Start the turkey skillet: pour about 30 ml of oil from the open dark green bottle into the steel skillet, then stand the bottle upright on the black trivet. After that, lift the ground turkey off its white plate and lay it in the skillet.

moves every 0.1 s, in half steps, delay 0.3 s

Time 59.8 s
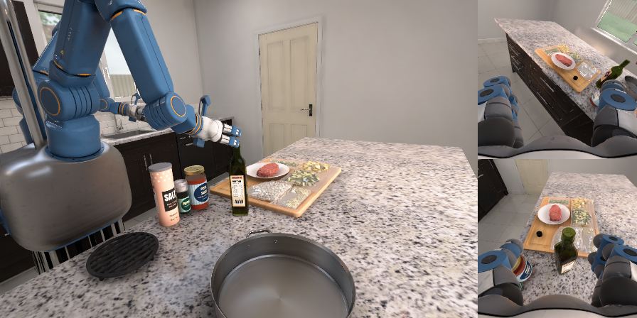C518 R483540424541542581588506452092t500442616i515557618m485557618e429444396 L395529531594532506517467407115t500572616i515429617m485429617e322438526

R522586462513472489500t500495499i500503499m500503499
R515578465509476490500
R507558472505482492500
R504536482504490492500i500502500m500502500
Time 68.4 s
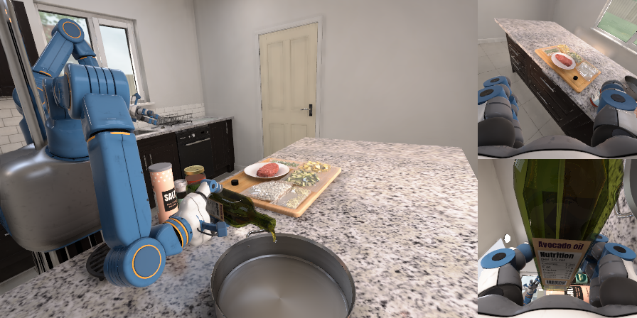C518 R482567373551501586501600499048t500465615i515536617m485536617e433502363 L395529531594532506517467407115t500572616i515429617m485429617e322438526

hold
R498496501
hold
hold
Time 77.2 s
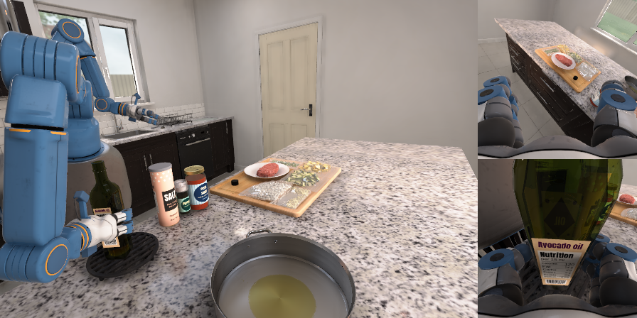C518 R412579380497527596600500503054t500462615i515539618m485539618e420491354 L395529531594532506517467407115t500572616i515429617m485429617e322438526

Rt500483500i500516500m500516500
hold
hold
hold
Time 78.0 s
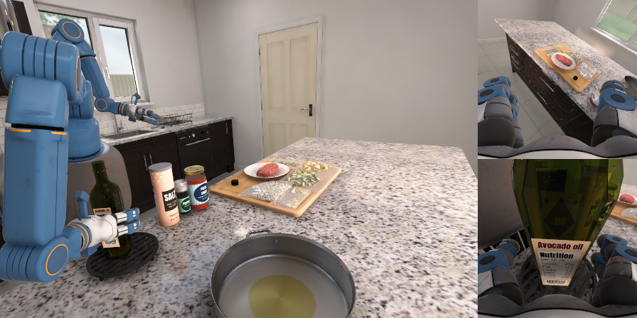C518 R412579380497527596600500503102t500437616i515562618m485562618e420491354 L395529531594532506517467407115t500572616i515429617m485429617e322438526

R502478435
R513478431495494498500
R528482436488486496500
R544490458482480496500
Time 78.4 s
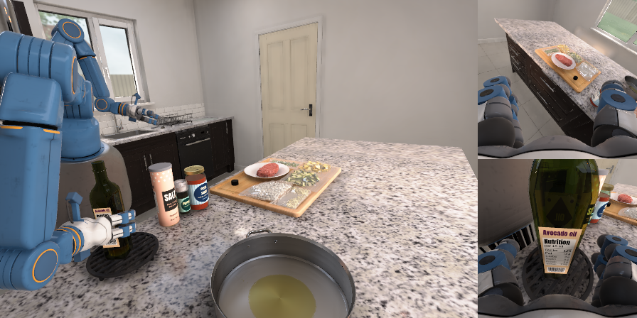C518 R413576373497527596600500503103t500436616i515562618m485562618e418491353 L395529531594532506517467407115t500572616i515429617m485429617e322438526

R556500483477476496500
R569504502476476492500
R581502510474478486500
R588502523475482484500
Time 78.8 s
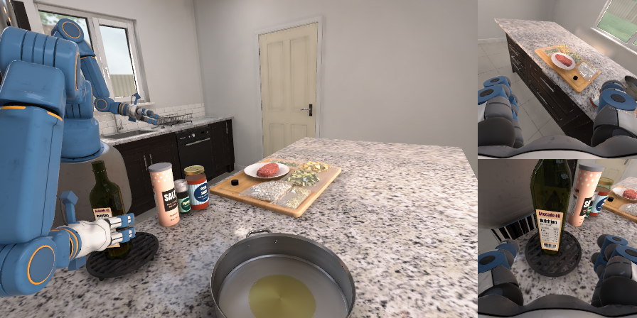C518 R420573361487538592599498515103t500436616i515562618m485562618e420490354 L395529531595532506517467407115t500572616i515429617m485429617e322438526

R593502538477488485500
R592502553481496484500
R588502563487502483500
R577502569490506485500
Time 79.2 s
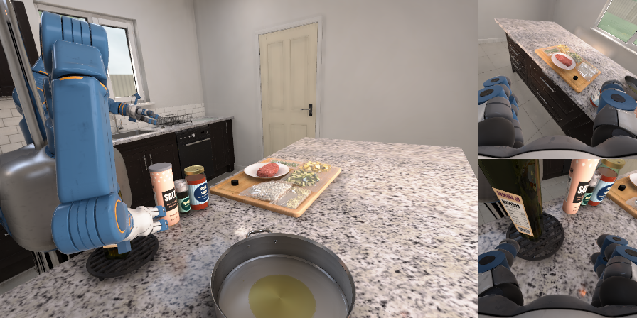C518 R438574365478556580595493530103t500436616i515562618m485562618e429483362 L395529531595532506517467407115t500572616i515429617m485429617e322438526

R573500575493510486500
R570500579495514487500
R565500583498516488500
R562498586498518490500
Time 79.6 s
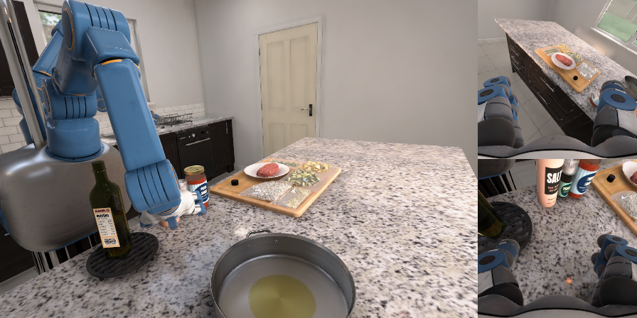C518 R457575379487566574594485530103t500436616i515562617m485562618e435476371 L395529531594532506517467407115t500572616i515429617m485429617e322438526

R558496587499520492500
R554496589500520494500
R551496592500522496500
R548498595499524498500
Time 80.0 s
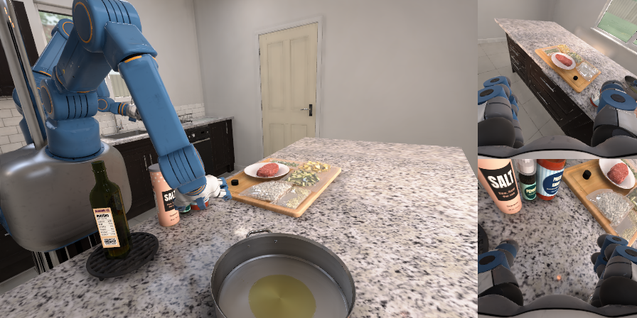C518 R472575398502568574596478518103t500436616i515562617m485562618e438471377 L395529531594532506517467407115t500572616i515429617m485429617e322438526

R544498595497524499500
R542500595498524501500
R541500598497524503500
R541504598496524506500
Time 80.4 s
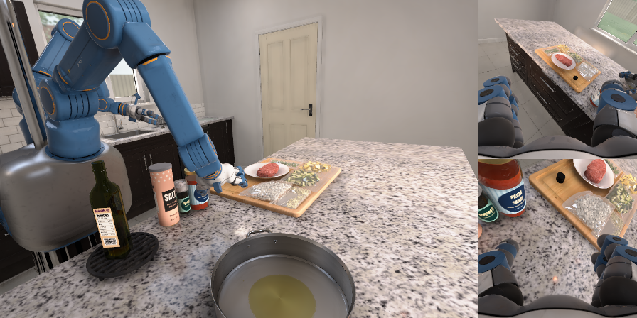C518 R483574419516568572597476502103t500436616i515562617m485562618e441468384 L395529531594532506517467407115t500572616i515429617m485429617e322438526

R543506597493524505500
R543506597493524505500
R545506597491522505500
R546508594491520505500
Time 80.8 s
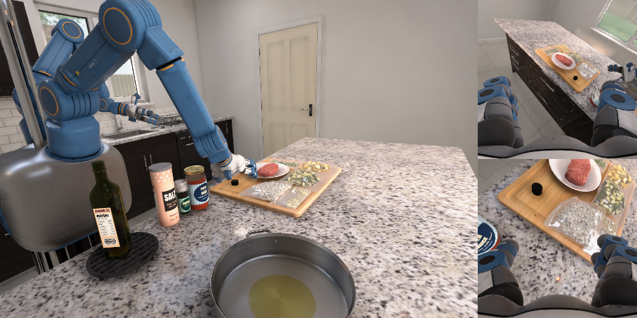C518 R493575441526571566596479484103t500436616i515562617m485562618e445468391 L395529531594532506517467407115t500572616i515429617m485429617e322438526

R549508593491520505500e531528559
R553508591491518505500
R554506593491516503500e528542558
R556506592493516503500
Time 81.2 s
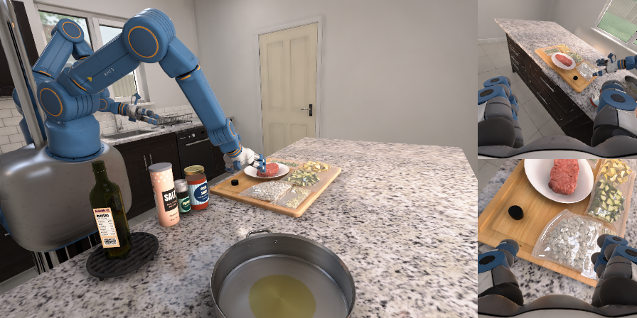C518 R502577462533576556594482470103t500436616i515562617m485562618e450472400 L395529531594532506517467407115t500572616i515429617m485429617e322438526

R558504592493516505500
R554506593494514507500 L499498498
R548510593495514508500
R536510591495514508500
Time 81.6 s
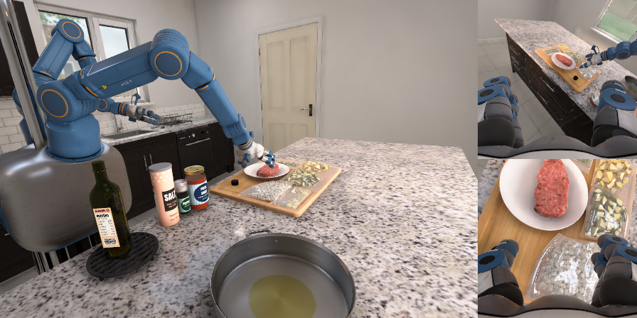C518 R514579483536580547590483459103t500436616i515562617m485562618e457481413 L395529532594532506517467407115t500572616i515429617m485429617e322438526

R522510582495512510500
R513508559496510508500
R509506535498506505500
R504502516
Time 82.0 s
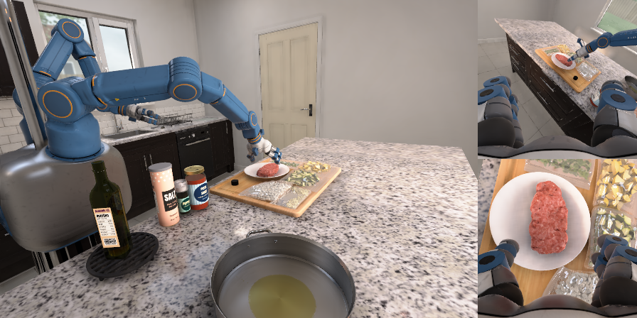C518 R523581504534585540586489451103t500436616i515562617m485562618e460496428 L395529532594532506517467407115t500572616i515429617m485429617e321438526

R501500504500502500500
hold
hold
hold
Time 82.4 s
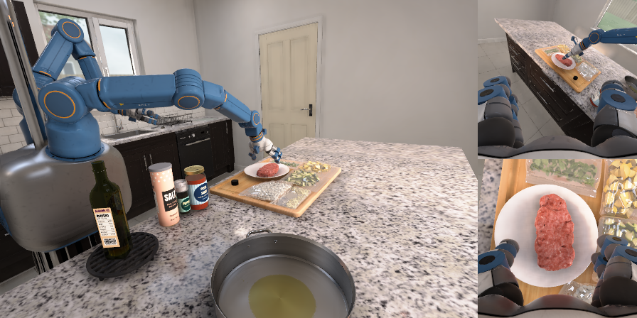C518 R524582511532587538585492448103t500436616i515562617m485562618e459503438 L395529531594532506517467407115t500572616i515429617m485429617e321438526

hold
hold
R501500497
hold
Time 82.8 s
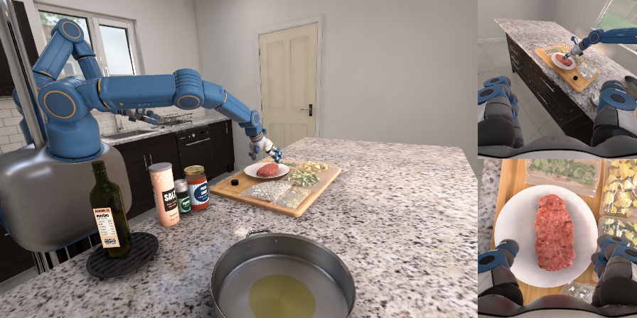C518 R524582511532587537584491447103t500436616i515562617m485562618e459503439 L395529531594532506517467407115t500572616i515429617m485429617e321438526

hold
hold
R503510503498498501500t500504500i500497500m500497500
R507526508t500506502i500496501m500497501
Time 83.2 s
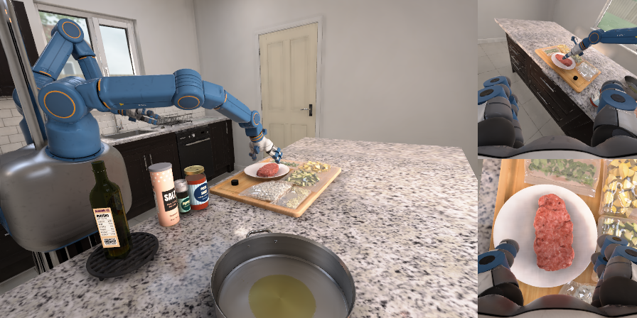C518 R524583511532587537585491447103t500436616i515562617m485562618e459503438 L395529531594532506517467407115t500572616i515429617m485429617e321438526

R510542515497498503500t500502500i500498500m500499500
R513552519497498503500t500504500i500497500m500498500
R509552514498498501500t500509501i500493501m500493501
R504542505t500501500i500499500m500500499
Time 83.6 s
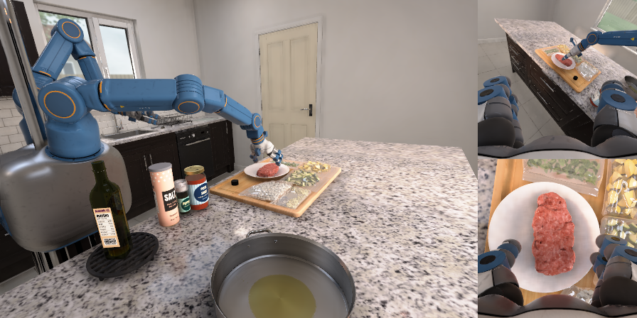C518 R526587512531588537585491448097t500440616i515560618m485560618e459507441 L395529531594532506517467407115t500572616i515429617m485429617e321438526

R500526500t500497499i500501499m500501499
R499514498t500495499i500503499m500502499
R497514499498500501500t500495499
R498514501i500501500m498502500
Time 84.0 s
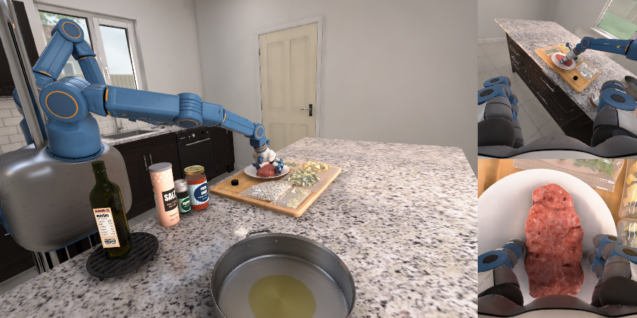C518 R527596515530588536586492449089t500444617i515556618m486557618e455520450 L395529532594532506517467407115t500572616i515429617m485429617e321438526

Rt500496499
Rm497503500
hold
Rt500504500i500496500m498496500
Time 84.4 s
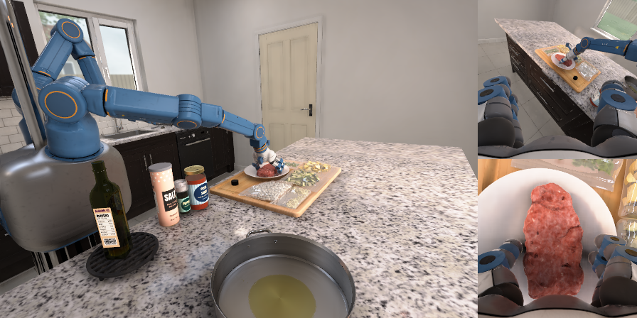C518 R528597514530588536586492449094t500441616i515558617m486557617e454521451 L394529531595532506517467407115t500572616i515429617m485429617e322438526

Rt500511500i500490500m498490500
Rt500514501i500488500m499487500
Rt500514501i500488500m499487500
Rt500514501i500488500m499487500
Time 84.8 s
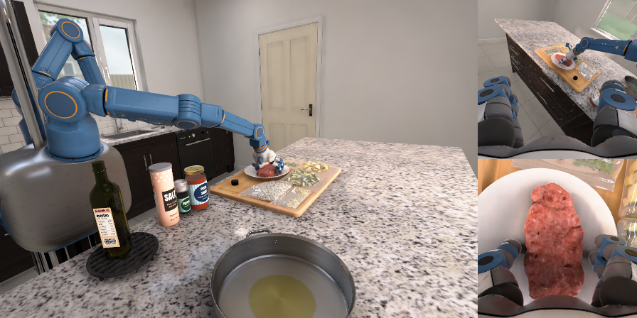C518 R527597515530588536586491449095t500440615i515557617m486557617e454521451 L394529531595532506517467407115t500572616i515429617m485429617e322438526

Rt500513500i500488500m499488500
Rt500513500i500488500m499488500
Rt500512500i500488500m499488500
Rt500512500i500488500m499488500
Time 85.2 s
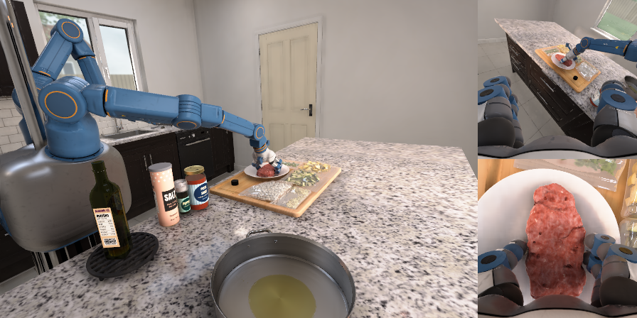C518 R527597515529588537586493449072t500449616i515543617m486545617e454521451 L394529531595532506517467407115t500572616i515429617m485429617e321438526

Rt500512500i500487500m498488500
Rt500499500i500486499m498487499
Ri500485499m498486499
Ri499498499m498485499
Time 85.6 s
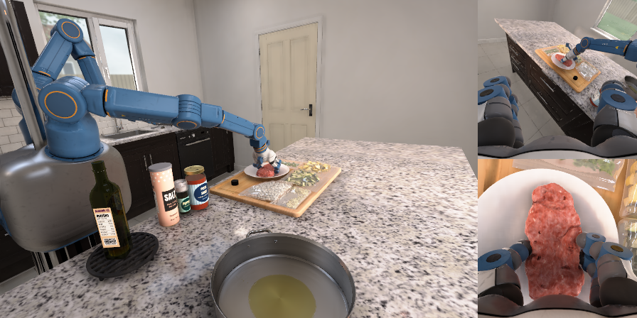C518 R527596515529588536586492449056t500457616i516533618m487538618e454521451 L394529531595532506517467407115t500572616i515429617m485429617e321438526

Rm498485499
Rm498484498
Rt500507499i499490496m497492496
Rt500517497i500482493m497486493
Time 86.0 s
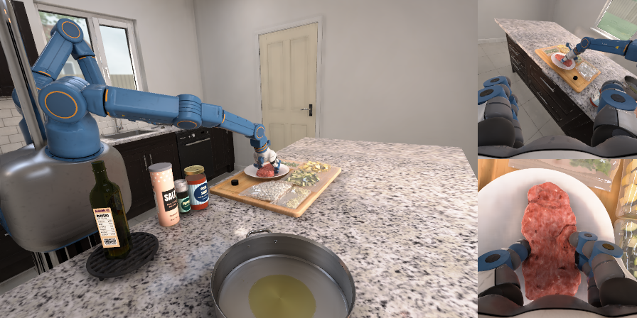C518 R528596514531588536585491449052t500454616i516526619m487531619e454521451 L394529531595532506517467407115t500572616i515429617m485429617e321438526

Rt500526493i500476489m497480489
Rt500525492i500479489m498481490
Rt500521493i499482491m498482491
Rt500517494i499485493m498484493
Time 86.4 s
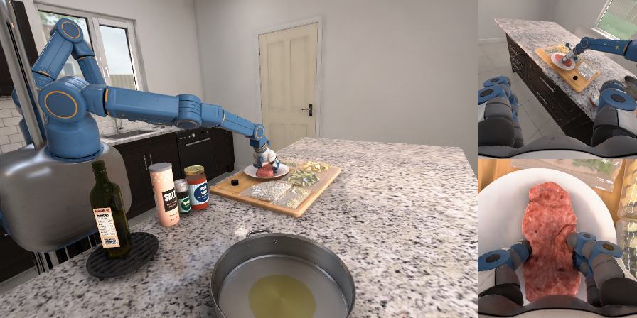C518 R528597514530588536586491449041t500459615i516520616m487525617e454521451 L394529531595532506517467407115t500572616i515429617m485429617e321438526

hold
Rt500514494i498487493m498486493
Rt500514494i498488493m498485493
R496510500i498487494
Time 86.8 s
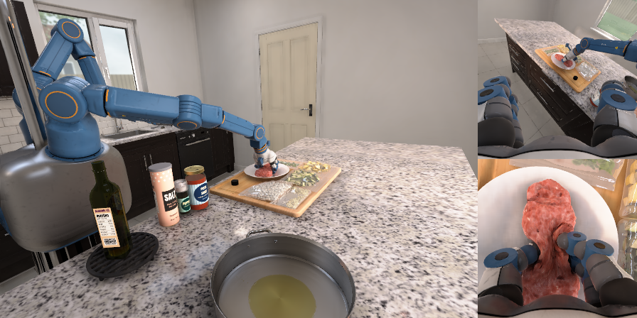C518 R528597514530588536586491449018t500472612i517509613m486516614e454521451 L395529531595532506517467407115t500572616i515429617m485429617e321438526

Rt500513494i498486496m499486493
Rt500513494i498486496m499486492
Ri498486494m499486492
Rt500513494i498487492m499486492
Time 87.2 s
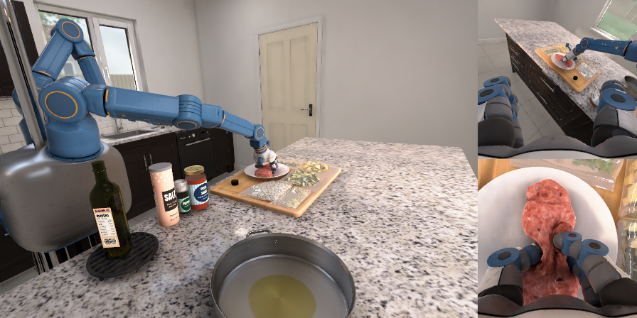C518 R528597514530588536586491449011t500475612i517504613m486513614e454521451 L395529531595532506517467407115t500572616i515429617m485429617e321438526

Ri497487491m499486492
Rt500514493i497487490m499485492
Rt500514494i497488491
Rt500513494i497490492m499487493
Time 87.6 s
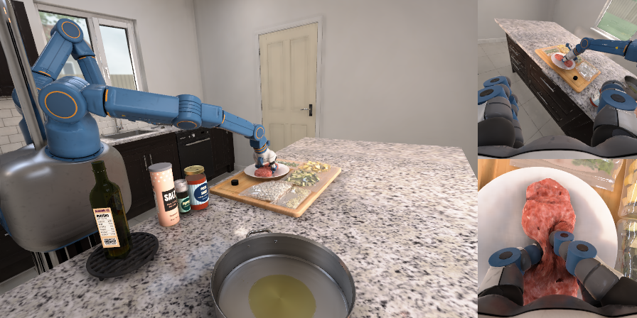C518 R528597514530588536586491449006t500476612i518499615m486511614e454521451 L394529531595532506517467407115t500572616i515429617m485429617e321438526

R494514502t500512495i497491494m499487495
Rt500511495i497493495m499488496
Rt500510496i497494496m499488497
R495516504i497494496m499489497
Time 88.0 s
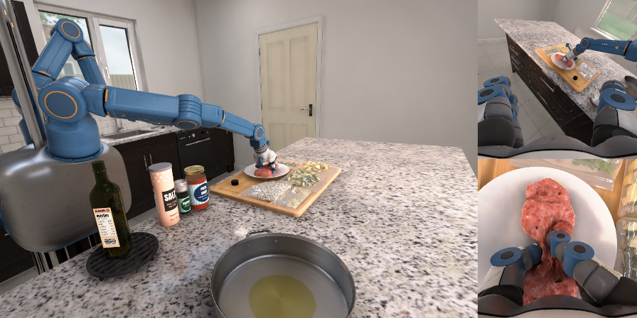C518 R528597514530588536586491449002t500477613i518496613m486508614e454521451 L394529531595532506517467407115t500572616i515429617m485429617e321438526

Rt500509497i497495497m499491498
Rt500509497m499493498
Ri497496498
Rt500508496i497497498m499496498
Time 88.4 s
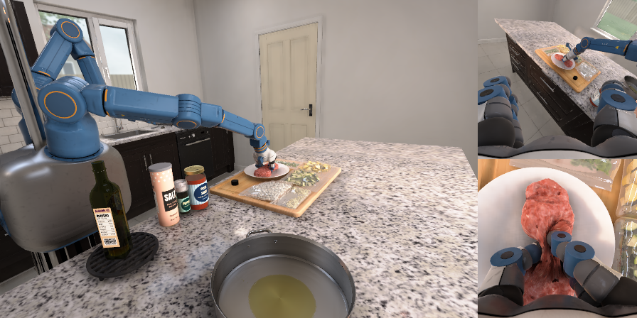C518 R528596514530588535586491449002t500476614i519497613m486504616e454521451 L394529531595532506517467407115t500572616i515429617m485429617e321438526

Rt500508497i497499499m499497498
R495516504t500506499i497500500m499499500
R497512503t500504499i497500500m499501500
R496500501t500504500i497501501m499502501
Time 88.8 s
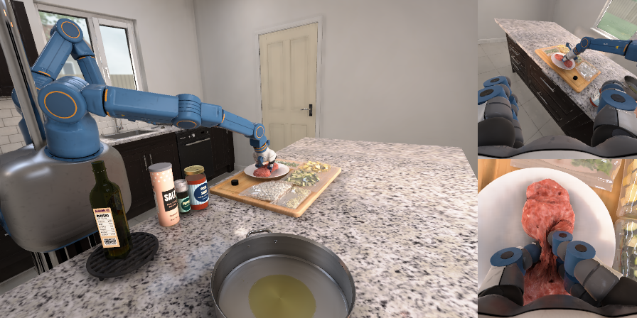C518 R528596514530589535586491449003t500475615i519498614m486502617e454521451 L394529531595532506517467407115t500572616i515429617m485429617e321438526

R494480500501504502500t500503500
R495460498500506500500i497501501m500501501
R495442493500508500500
R494434489500508500500
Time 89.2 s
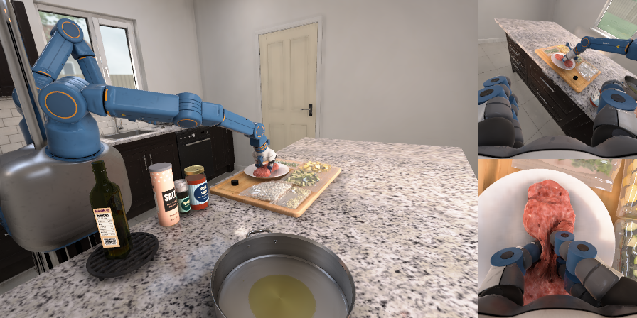C518 R527595514530589535586492449006t500473616i517501616m485504618e455520450 L395529531594532506517467407115t500572616i515429617m485429617e321438526

R494432489502508499500
R495438491500508500500
R495444493500508500500i500501500m501498499
R496452495500506500500
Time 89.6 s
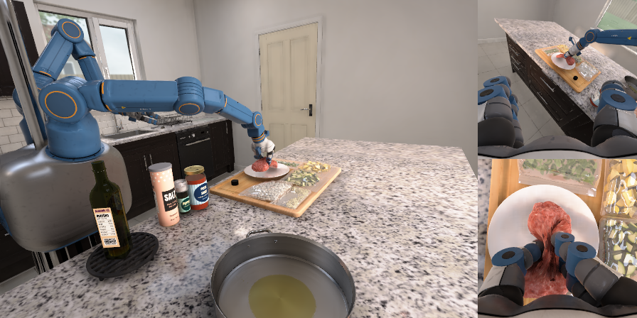C518 R526583513532589533582491444008t500474616i516501616m484507619e458508444 L395529531595532506517467407115t500572616i515429617m485429617e321438526

R496466495t500502499
R497480497501502502500
hold
hold
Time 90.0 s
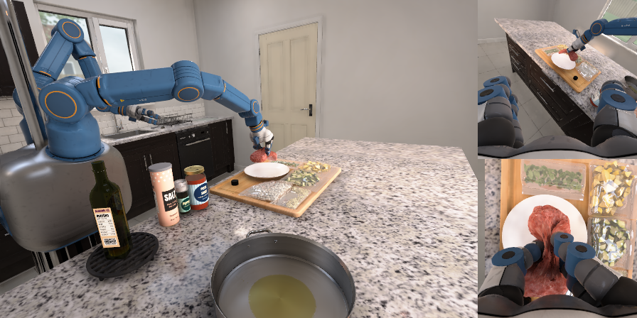C518 R526572512534588532579491440008t500474616i516501616m484507619e459497440 L395529532594532506517467407115t500572616i515429617m485429617e321438526

Rt500503499
hold
Ri499501501
hold
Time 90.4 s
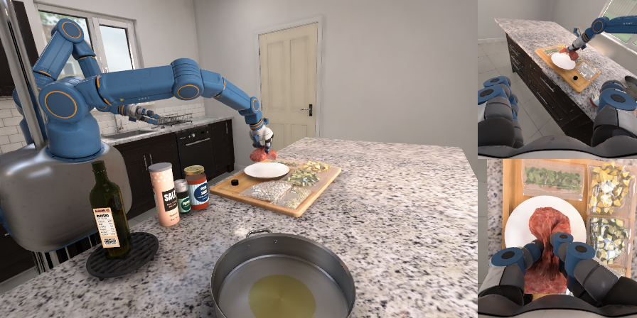C518 R525571511534589532579492439008t500473616i516500616m484507619e459495440 L395529532594532506517467407115t500572616i515429617m485429617e321438526

R496496495
R487494483500504500500e500474489
R477492466500508500500e498454473
R459488443500514500500e495432457
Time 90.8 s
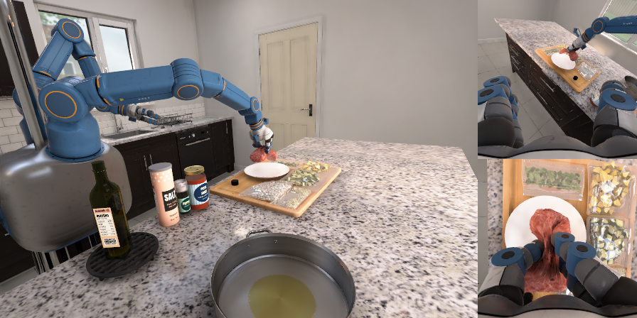C518 R525571511533589532579492439008t500473616i516502617m483508619e459495440 L395529531594532506517467407115t500572616i515429617m485429617e321438526

R446486424501518502500e486414452
R439484416499520503500e478410457
R438484414499522503500
R440486414499522503500
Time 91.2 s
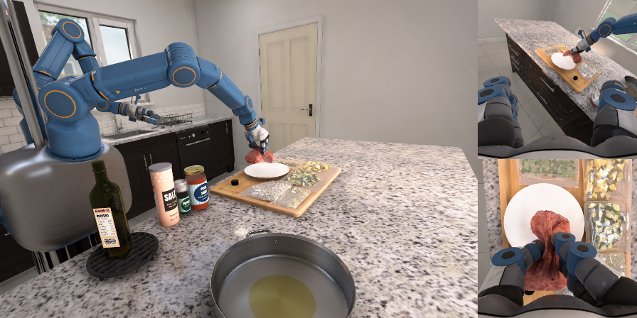C518 R519569502536589529574492433009t500474616i516502617m483508619e458486434 L395529532594532506517467407115t500572616i515429617m485429617e322438526

R445486410499522503500
R452486407499522503500
R458488405499522503500
R467488401499524503500
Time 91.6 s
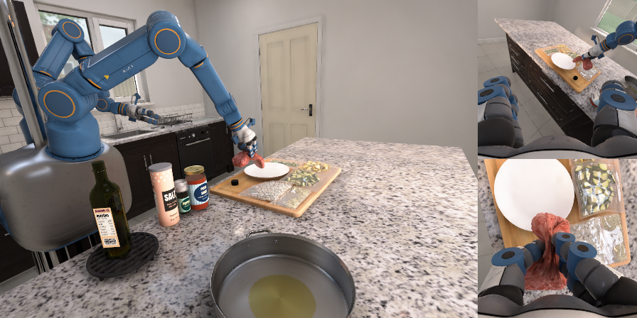C518 R505566483539589522562492422009t500474616i516502617m483508619e452466426 L395529532594532506517467407115t500572616i515429617m485429617e322438526

R475488398499524503500
R483490397501524502500
R493492396501524502500e475478456
R501492395499524503500
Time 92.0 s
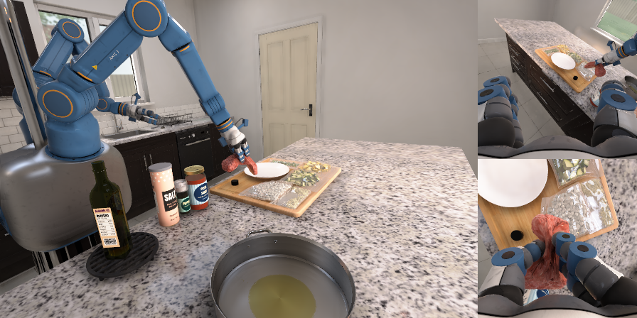C518 R497564461541590515547493412009t500474616i515502617m483508620e445455418 L395529531594532506517467407115t500572616i515429617m485429617e322438526

R508492397499524503500
R513492397499522503500
R515492398499522503500
R517492398499522503500
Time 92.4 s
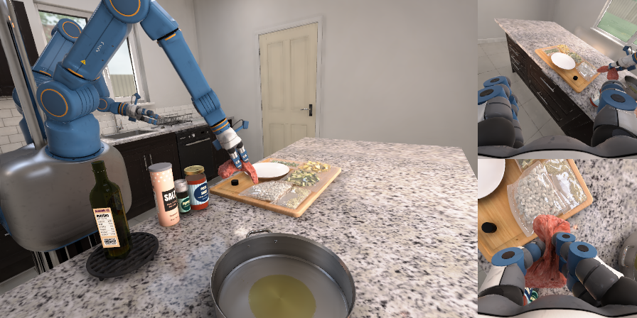C518 R496562438542590507530493405009t500474616i515502617m483508620e439449409 L395529531594532506517467407115t500572616i515429617m485429617e322438526

R519492397501524502500
R519492397500524500500
R517492398498522501500
R517492398499522503500
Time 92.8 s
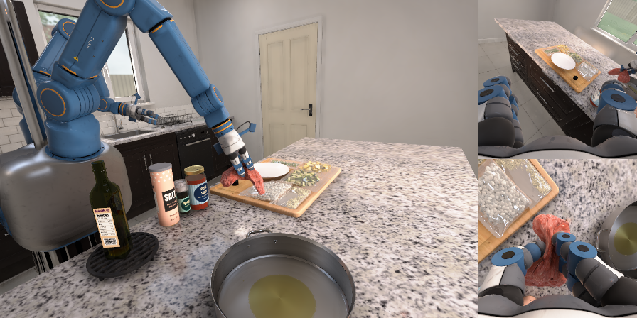C518 R500561415541591499514493401009t500474616i515502617m483508620e436447405 L395529531594532506517467407115t500572616i515429617m485429617e322438526

R519492397501524502500
R519492397500524500500
R517494398498522501500
R517500398499522503500
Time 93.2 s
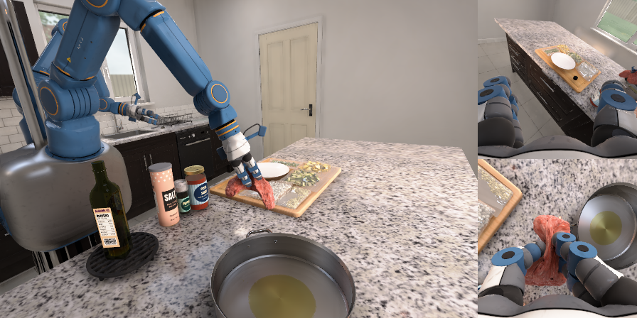C518 R504559392539592492496493400009t500474616i515502617m483508620e434449395 L395529531594532506517467407115t500572616i515429617m485429617e322438526

R518504399501524502500
R518512399500524500500
R517524402498522501500
R515540415498520501500
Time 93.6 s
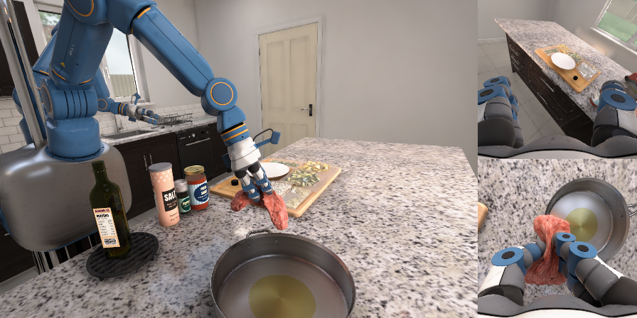C518 R508559369536592485478492403009t500474616i515502617m483508620e432455385 L395529531594532506517467407115t500572616i515429617m485429617e322438526

R513556431500518500500
R509570454500510500500
R505580474497504499500
R502584489
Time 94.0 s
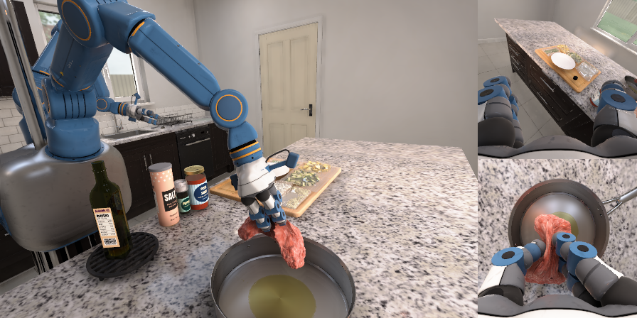C518 R512566349532592479462492408009t500474616i515502617m483508620e435467376 L395529531594532506517467407115t500572616i515429617m485429617e322438526

R500580496
R499568498500500500500
R500556500
R500546500
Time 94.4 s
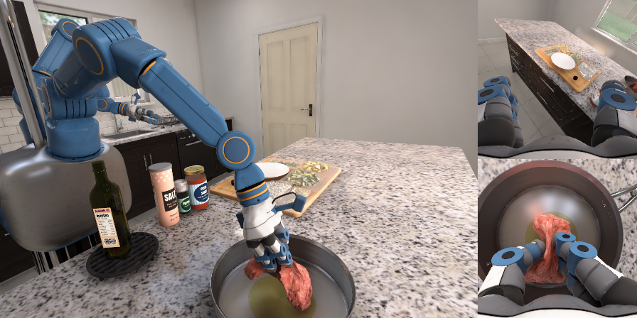C518 R513585343531592477459491409009t500474616i515502617m483508620e439482373 L395529531594532506517467407115t500572616i515429617m485429617e322438526

R500540500
R500528500i500501500 L500500500
R498518501
hold
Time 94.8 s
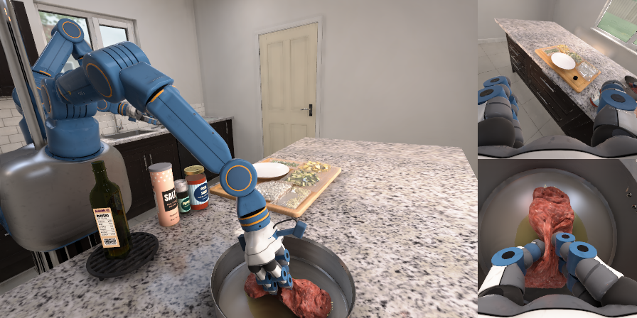C518 R513596343531592477459492409008t500474616i515502616m484508620e441493373 L395529531594532506517467407115t500572616i515429617m485429617e322438526

R500504500t500504499i500499500
Rt500506498i500497499m501494497
Rt500508497i500495498m501492496
Rt500509496i499494496m501491495
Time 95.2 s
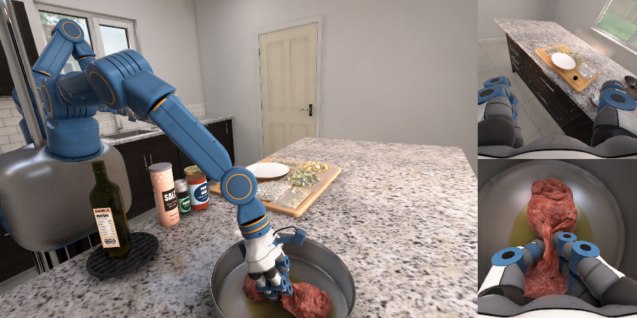C518 R513599343531592477459492409009t500474616i516502616m484508620e442496373 L394529532595532506517467407115t500572616i515429617m485429617e322438526

R500500500t500509496
hold
hold
hold
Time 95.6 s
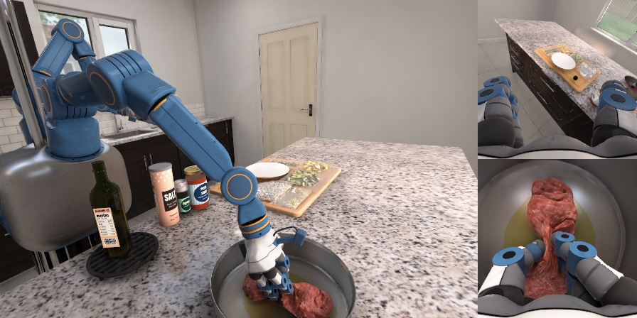C518 R513599343531592477459492409005t500475616i516500616m484506619e442497373 L395529531595532506517467407115t500572616i515429617m485429617e322438526

hold
hold
hold
hold
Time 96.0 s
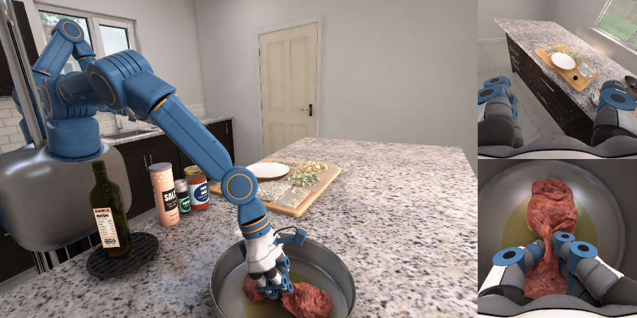C518 R513599343531592477459492409005t500476616i516500615m484506619e442497373 L395529531594532506517467407115t500572616i515429617m485429617e322438526

Ri499496498
Rt500500499i499507503m500503501
Rt500485501i499526507m500522504
Rt500474501i499545503m501540500
